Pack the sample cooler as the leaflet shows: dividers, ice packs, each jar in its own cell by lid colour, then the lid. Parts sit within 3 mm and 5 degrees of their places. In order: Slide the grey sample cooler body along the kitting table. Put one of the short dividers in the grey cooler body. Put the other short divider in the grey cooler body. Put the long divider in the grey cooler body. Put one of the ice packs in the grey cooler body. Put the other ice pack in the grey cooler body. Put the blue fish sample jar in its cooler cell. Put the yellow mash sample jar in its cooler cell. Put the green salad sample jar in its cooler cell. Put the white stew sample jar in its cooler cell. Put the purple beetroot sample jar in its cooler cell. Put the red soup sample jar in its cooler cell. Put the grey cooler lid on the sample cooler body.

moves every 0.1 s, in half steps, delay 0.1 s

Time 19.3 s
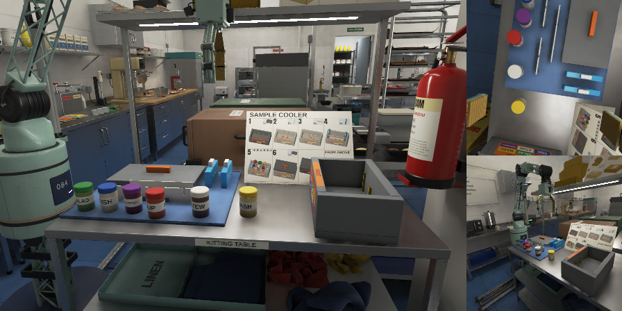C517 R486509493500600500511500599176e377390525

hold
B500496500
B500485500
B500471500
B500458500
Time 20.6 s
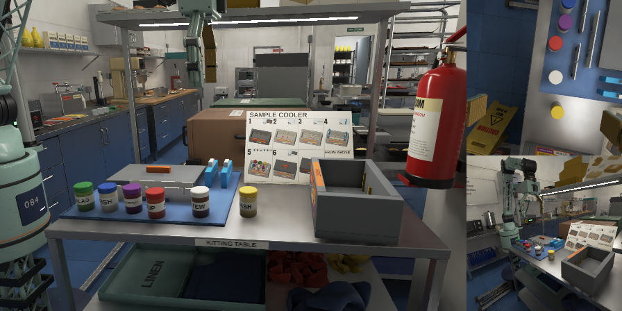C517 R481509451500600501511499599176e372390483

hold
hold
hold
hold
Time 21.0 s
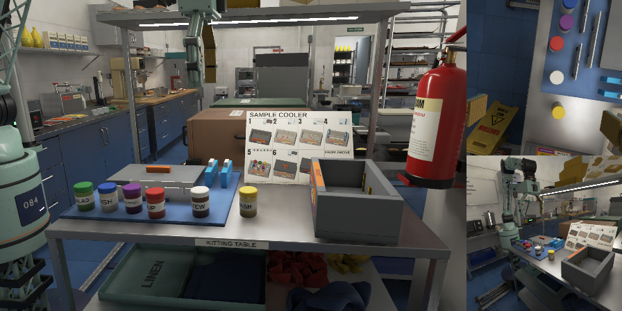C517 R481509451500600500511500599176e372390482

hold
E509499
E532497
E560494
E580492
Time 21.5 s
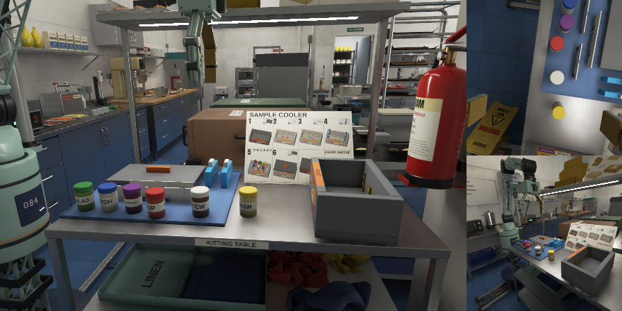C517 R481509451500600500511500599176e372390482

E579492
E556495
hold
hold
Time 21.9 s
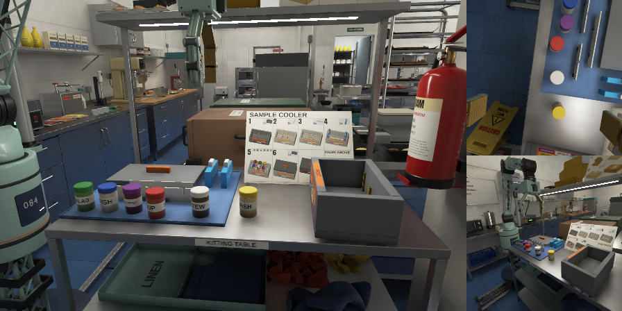C517 R481509451500600500511500599176e372390482

hold
hold
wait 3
R500502500
Re504488499
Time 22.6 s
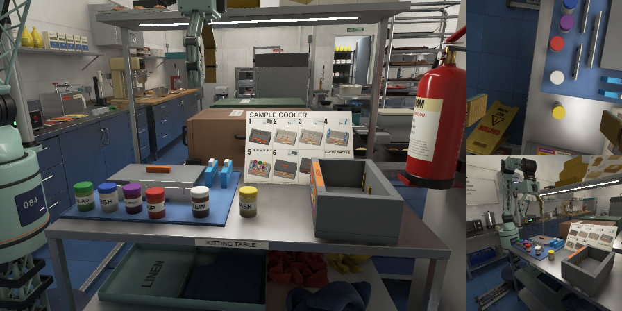C517 R481509451500600500511500599176e372390482

Re508478498
Re508472498
Re508472498
Re508472498
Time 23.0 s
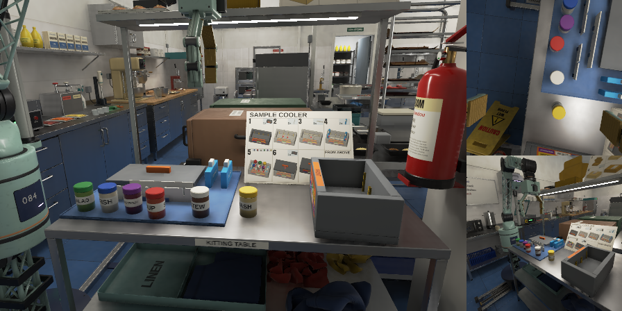C517 R481509451500600500511500599176e374386482

R500498500e508474498
Re506480498
hold
hold
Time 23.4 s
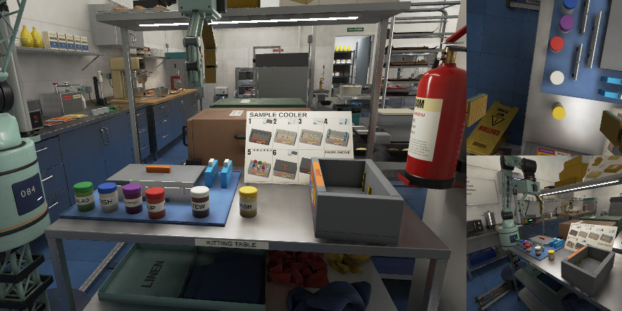C517 R481509451500600500511500599176e375381481

hold
hold
hold
hold
R520512505500510500500
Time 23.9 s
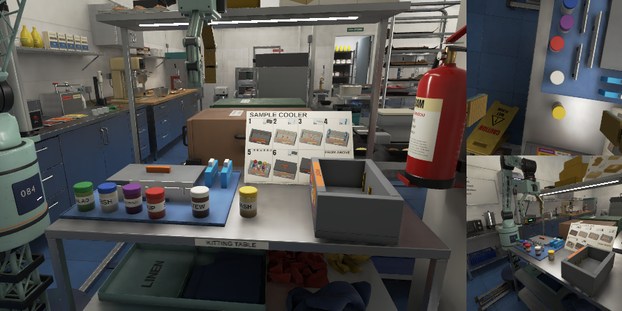C517 R481509451500600500511500599176e375381481

R540524510500522500500
R555536514500532500500
R560538515500534500460
R564540514499536498460
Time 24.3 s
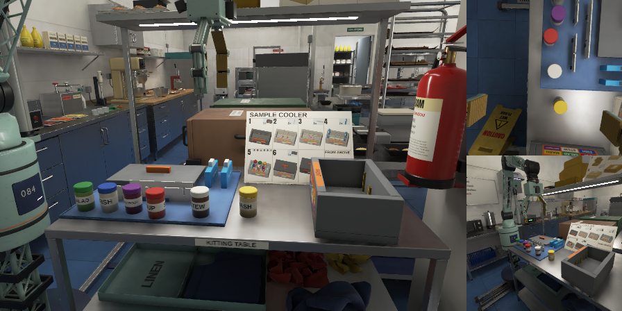C517 R488513453499600500525500597176e382385481

R566544514499536498460
R564540516499536498500
R564540516499536496460
R566542516499536496460
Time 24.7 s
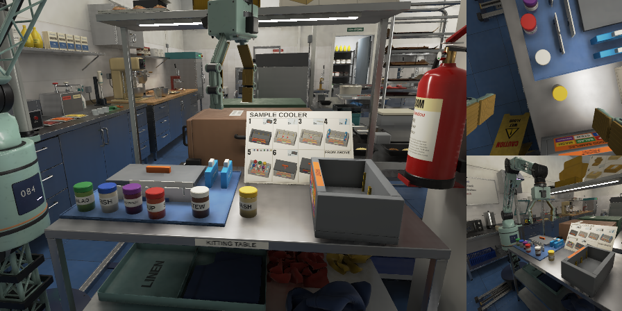C517 R501521456498600500550501586150e395396481

R564540516501536496460
R564540516501536496460
R564542516499536496460
R566542516499536496460
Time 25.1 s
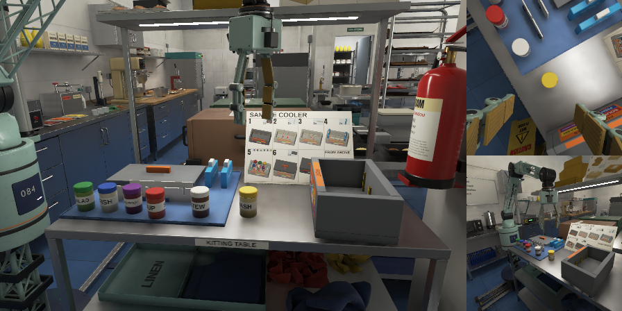C517 R515530459498600500572501569096e407407482

R566540516499536496468
R564540514499536496500
R564542516499536496500
R566542516501536496500
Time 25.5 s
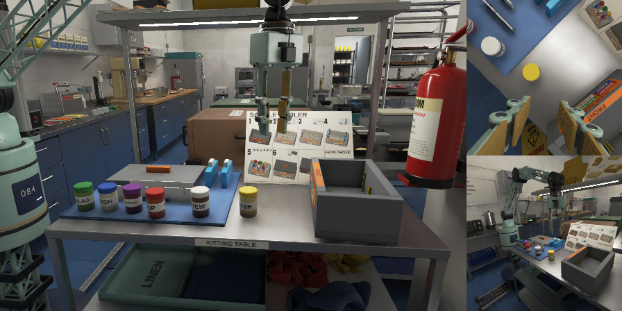C517 R527537462498600500586502550049e419421483

R566542516501536496500
R566544514499536496500
R564546516499536496500
R564548516499536496500
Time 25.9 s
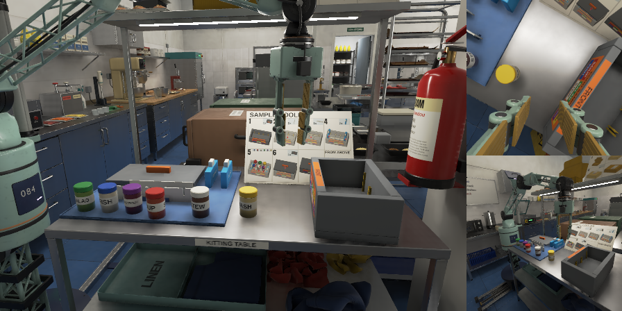C517 R543547466498600500598502522050e430438484

R564548516499536496500
R564550514499534496500
R559552511501532496500
R546550509501526496500
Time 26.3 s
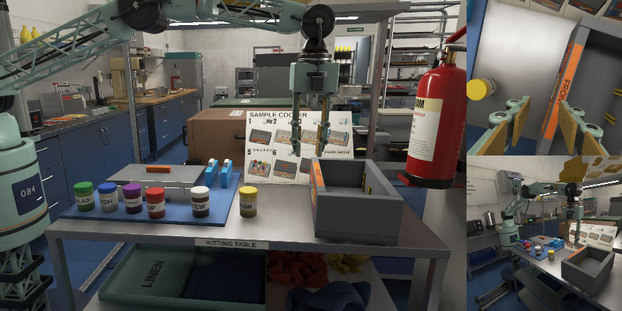C517 R556557470498600500600502495050e440461486

R533548506499518498500
R520530505499510498500
R511514501
hold
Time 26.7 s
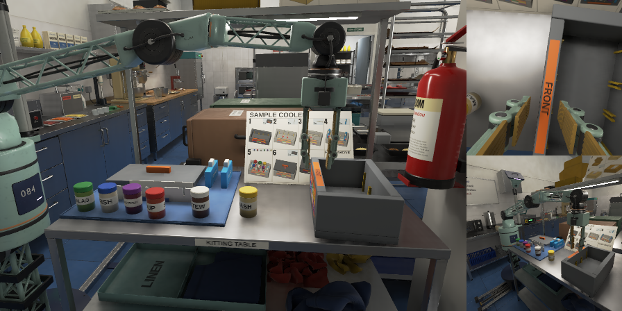C517 R563567471499600500598501480050e446481486

hold
hold
hold
hold
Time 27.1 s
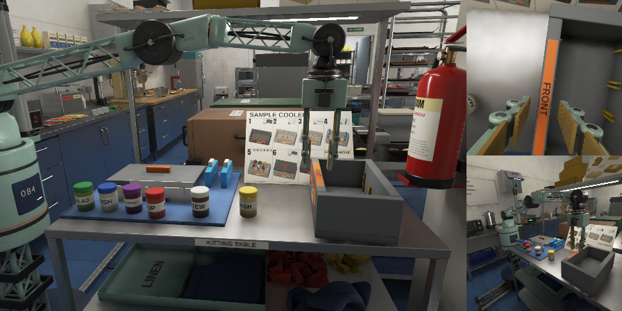C517 R563567471500600500598500480050e446481486

R502498499
hold
hold
hold
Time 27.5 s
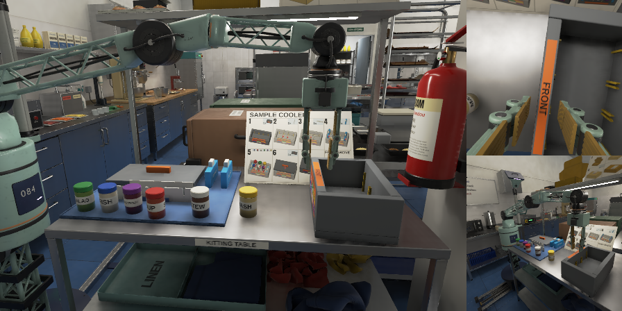C517 R563566471500600500598500480050e446481486

R499526504500498500500
R500550506
R501558504
R500546500
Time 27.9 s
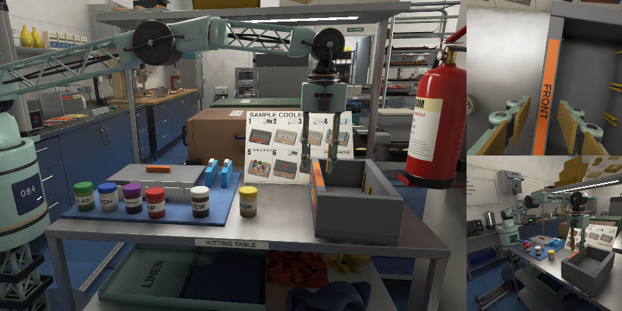C517 R563571472500600500598500481050e446481486

R500524500
hold
hold
R502498499501500498462
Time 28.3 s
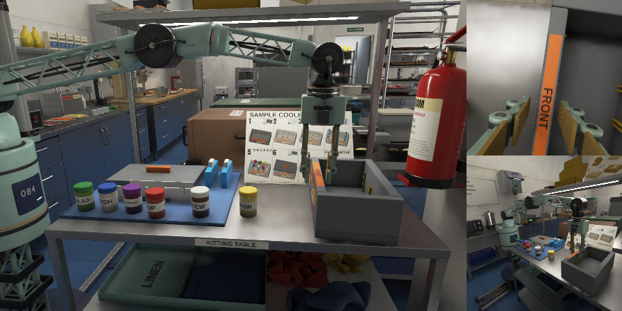C517 R563578472499600500598501481050e447483487

hold
R500500500500500500500
hold
R500500500
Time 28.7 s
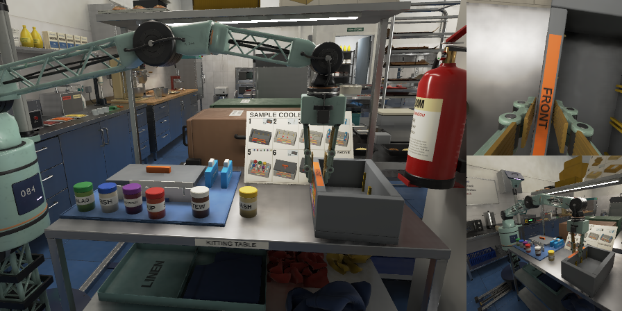C517 R563578472500600500598500481025e447482486

hold
hold
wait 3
R498502501
hold
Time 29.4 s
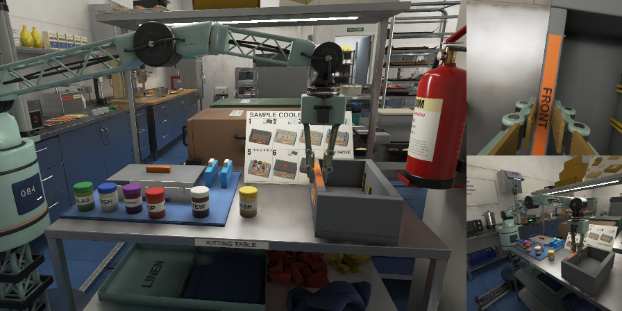C517 R563578472500600500598500481024e447482486

hold
hold
R496502507500508500500
R489502513500518500500
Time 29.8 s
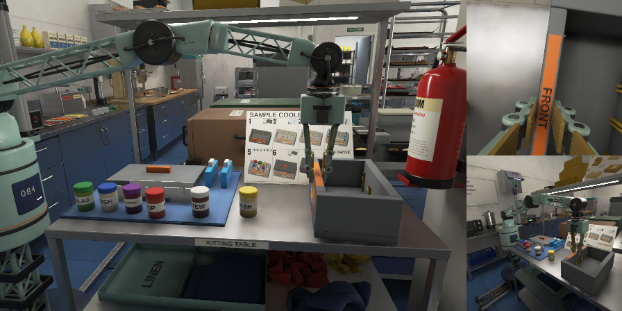C517 R563578472500600500598500481024e446481486

R483502521500526500500
R481502522500530500500
R481502523500530500500
R483502523500530500500
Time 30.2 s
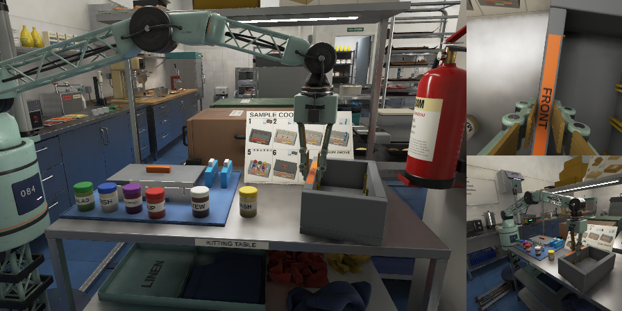C517 R560578476501600500593500464024e444472488

R483502523500530500500
R483502521500530500500
R488502516500524500500
R492502510501518502500
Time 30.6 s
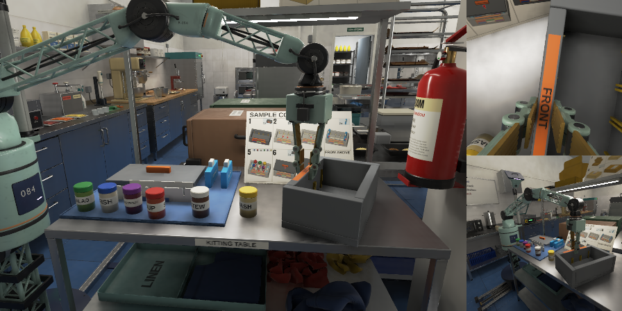C517 R556578481501600500584499446024e442464491

R497502505
R499502502
R500502500500504500500
hold
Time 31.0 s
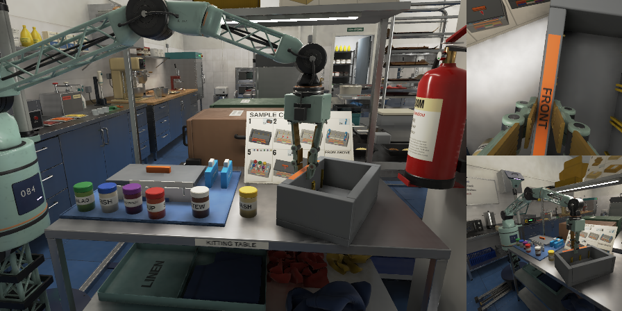C517 R555578482500600500582500442024e442462492

hold
R500502500500504500522
hold
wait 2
R502498499
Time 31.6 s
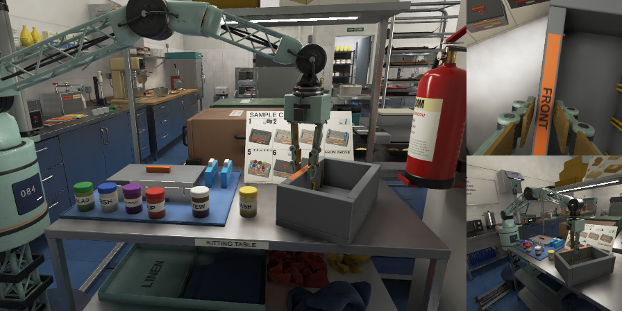C517 R555578482500600500581500441040e441462492

hold
hold
hold
R500468500
R496440501500496500500
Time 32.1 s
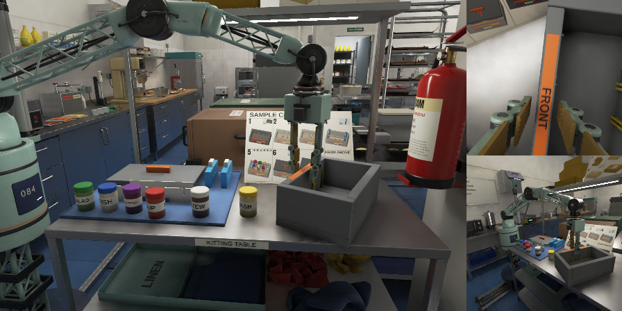C517 R555578482500600500580500441046e442462492

R468436502502486499500
R436464507504474499500
R415482506504466499500
R409486507504464499500
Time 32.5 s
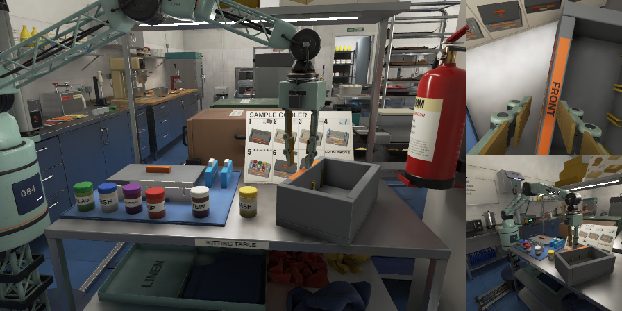C517 R549568482501600501586500449046e436448492

R408494505506464500500
R408496505507464502471
R408496505505464503500
R409500507505464505500
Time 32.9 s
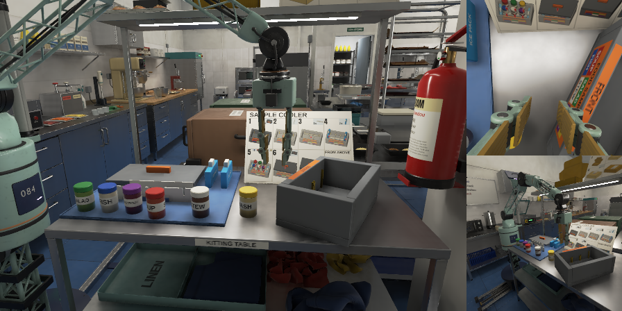C517 R529566484503600505596498474046e423426491

R409502507505464505500
R411502507505462505500
R409502509505462505500
R409500507506464507500
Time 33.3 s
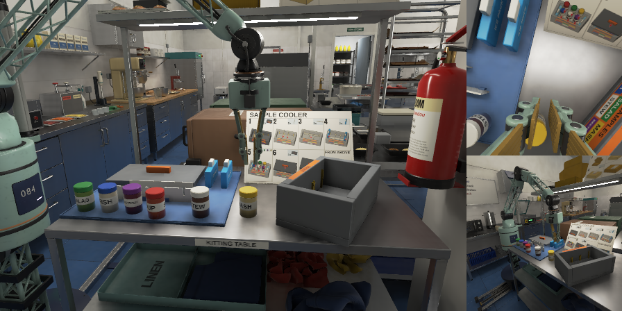C517 R510567485502600508600498501017e413413490

R408502505506464507500
R410502505506464507500
R411502507506462507500
R411502507506462507500
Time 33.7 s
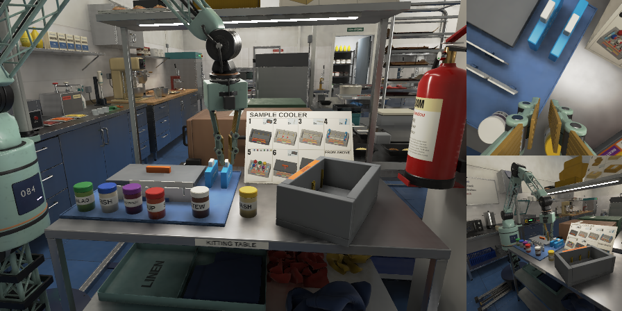C517 R491567487499599511596498527017e405404490

R411502507506462507500
R409502507504464507500
R411502507504464507500
R411502507504462509500
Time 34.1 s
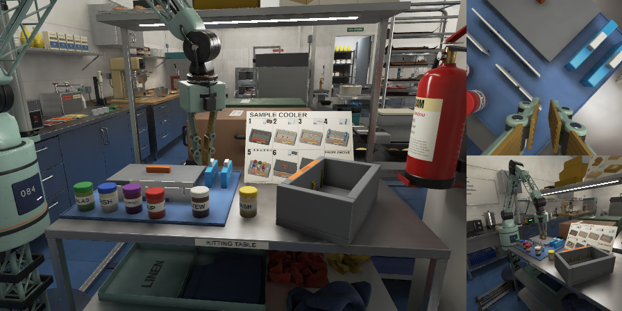C517 R471567488494599513585498552017e398397489

R411504507504462509500
R411504507504464509500
R409502507502464508500
R411502507502462508500
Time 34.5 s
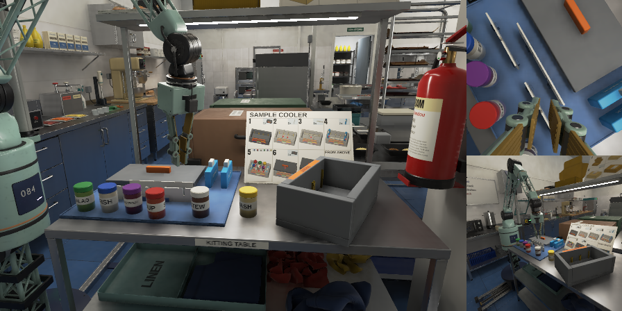C517 R452568490487598514568498573017e391391490

R409504507503462510500
R411504507503464510500
R411506507503464510500
R411508507500462508500
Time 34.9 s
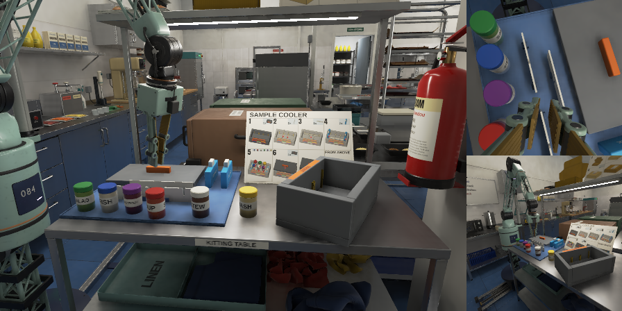C517 R433569491481598511546499589017e386386492

R415514506500462508500
R417518507500466508500
R437526504500474508500
R459528502500482506500
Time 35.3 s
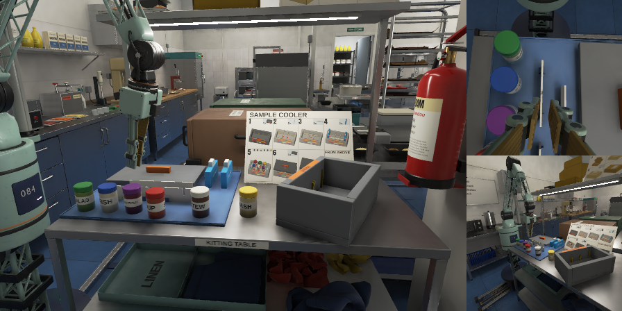C517 R414571493476597506521499598017e382384494

R482518501
R494506502
hold
hold
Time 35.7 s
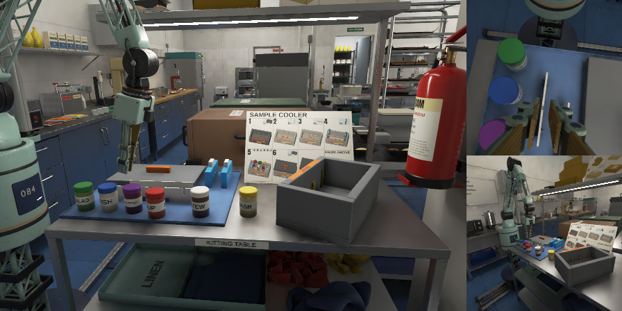C517 R408575493473596504513500599017e384385495

R501530498501500502500
R501560496499498502500
R503578497
R500574500500500500500
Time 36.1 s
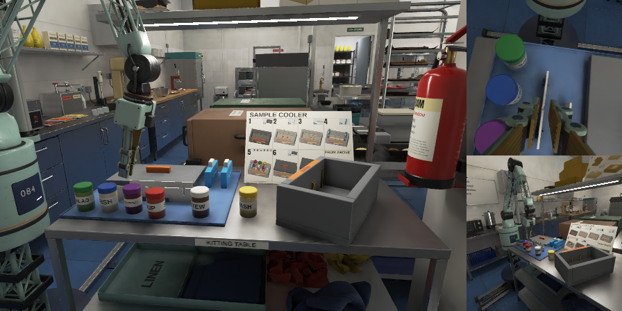C517 R409581493472596503512500599017e390390495

R500566500
R502556499
R501530502
hold
